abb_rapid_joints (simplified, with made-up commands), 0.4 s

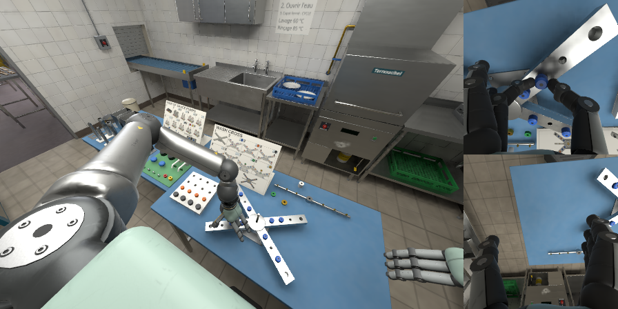R joints 139 62 -133 131 -78 17 62, 397 -323 335, 0 0 -100, 0 100 0, 126, tips 0 -75 145, 23 74 147, 0 74 147, -23 74 147. L joints 82 46 -115 120 -61 -18 55, 379 190 91, -1 -8 -100, 24 97 -8, 16, tips 0 19 144, 23 -81 144, 0 -15 146, -23 -78 145. Torso joints 914. Base. Head 30 43. Camera 126 41 785, 63 37 -69, 50 -86 0
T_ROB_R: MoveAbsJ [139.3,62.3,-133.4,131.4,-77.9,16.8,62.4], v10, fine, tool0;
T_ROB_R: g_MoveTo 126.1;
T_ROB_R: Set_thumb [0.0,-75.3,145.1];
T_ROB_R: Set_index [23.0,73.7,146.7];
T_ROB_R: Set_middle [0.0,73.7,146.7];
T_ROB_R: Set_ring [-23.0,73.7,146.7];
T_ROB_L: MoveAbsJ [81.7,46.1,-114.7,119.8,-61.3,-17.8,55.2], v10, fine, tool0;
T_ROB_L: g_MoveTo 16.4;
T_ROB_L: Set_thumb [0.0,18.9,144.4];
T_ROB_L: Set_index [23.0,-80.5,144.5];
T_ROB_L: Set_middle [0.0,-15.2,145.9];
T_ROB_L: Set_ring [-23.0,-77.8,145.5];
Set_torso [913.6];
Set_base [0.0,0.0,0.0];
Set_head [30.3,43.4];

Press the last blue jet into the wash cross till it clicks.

T_ROB_R: MoveAbsJ [139.2,62.2,-133.4,131.3,-77.8,16.9,62.4], v10, fine, tool0;
T_ROB_R: Set_index [23.0,73.6,146.8];
T_ROB_R: Set_middle [0.0,73.6,146.8];
T_ROB_R: Set_ring [-23.0,73.6,146.8];
T_ROB_L: MoveAbsJ [81.3,46.1,-114.9,119.4,-60.9,-18.1,54.9], v10, fine, tool0;
T_ROB_L: g_MoveTo 1.4;
T_ROB_L: Set_thumb [0.0,9.6,141.5];
T_ROB_L: Set_index [23.0,-80.4,144.5];
T_ROB_L: Set_middle [0.0,-2.5,141.0];
T_ROB_L: Set_ring [-23.0,-77.7,145.6];
Set_base [0.1,0.0,0.0];
